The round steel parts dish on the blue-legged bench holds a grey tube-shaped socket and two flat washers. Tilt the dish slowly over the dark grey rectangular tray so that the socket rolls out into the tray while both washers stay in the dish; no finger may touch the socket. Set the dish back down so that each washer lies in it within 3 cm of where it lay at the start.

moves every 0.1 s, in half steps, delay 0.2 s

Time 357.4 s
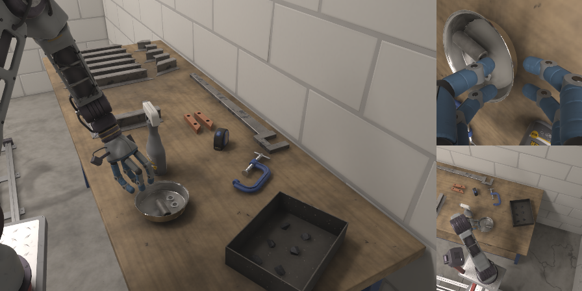C534 R447668451545585472428553544032t518476647i518524647m482524647r482476646e406530426

R505516497
R503506498
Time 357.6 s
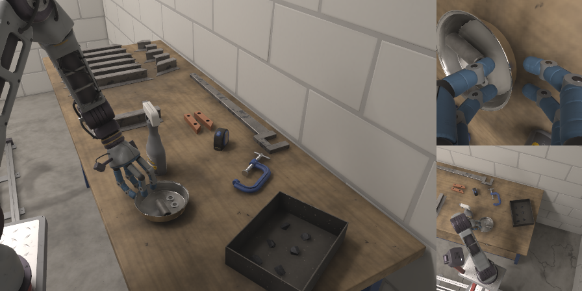C534 R447670450545585472428553544032t518476647i518524647m482524647r482476646e408532428

hold
hold
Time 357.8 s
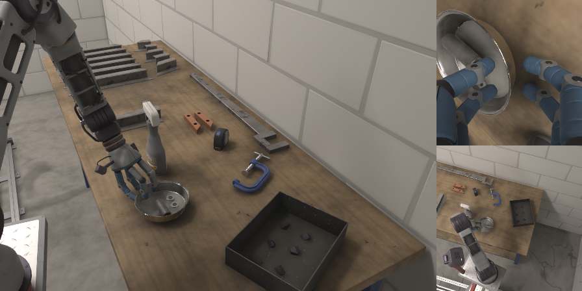C534 R448671450545585472428553544032t518476647i518524647m482524647r482476646e408533428

hold
Rt500504500i500496500m500496500r500503500
Rt500506500i500495500m500495500r500505500
Ri500494500m500494500
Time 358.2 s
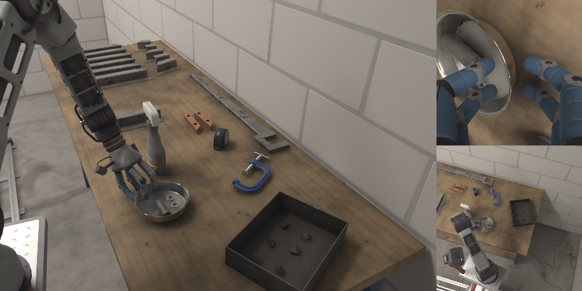C534 R448671450545585472428553544030t518477647i518523647m482523647r482477646e408533428

Rt500506500i500494500m500494500r500505500
Rt500505500i500494500m500494500r500505500
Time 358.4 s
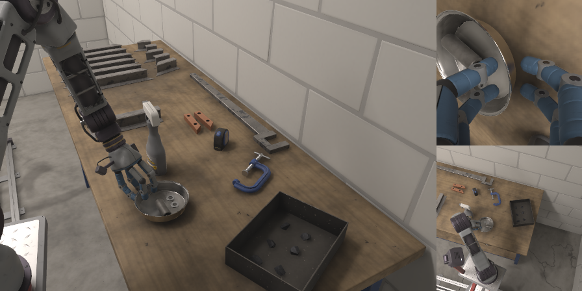C534 R448671450545585472428553544021t518482647i518519647m482519647r482481646e408533428

Rt500505500i500494500m500494500r500505500
Rt500505500i500494500m500494500r500505500
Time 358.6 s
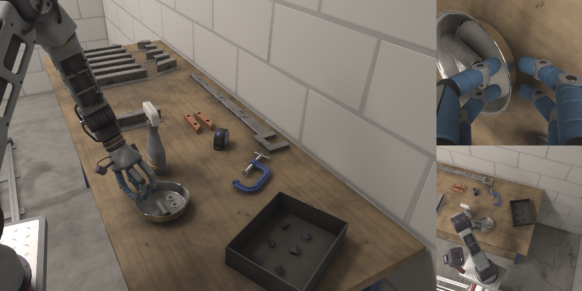C534 R448671450545585472428553544015t518485647i518516647m482516647r482483647e408533428

Rt500505500i500494500m500494500r500505500
Rt500505500i500494500m500494500r500505500
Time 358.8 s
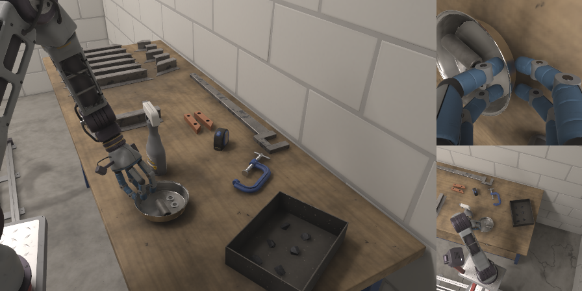C534 R448671450545585472428553544007t518489647i518512647m482512647r482487647e408533428

Rt500505500i500494500m500497500r500505500
R500500500t500501500i500499499m500499499r500505500
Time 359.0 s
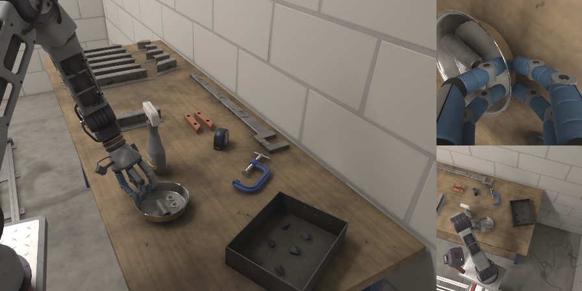C534 R448671450545585472428553544002t518491647i518509648m482510648r482490647e408533428

Rr500505500
Rt500508496i500489495m500489495r500507496
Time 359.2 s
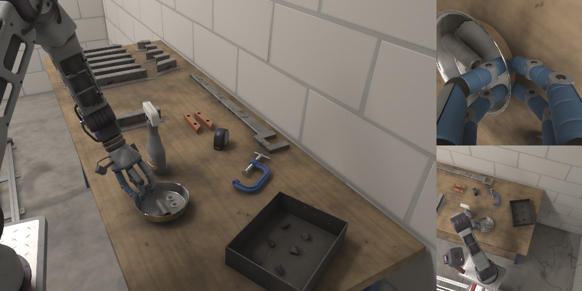C534 R448671450545585472428553544002t518492647i518510647m482510647r482493647e408533428

Rt500520490i500472486m500473486r500522487
Rt500528483i500460473m500461474r500535475
Rt500531480i500458469m500459470r500538471
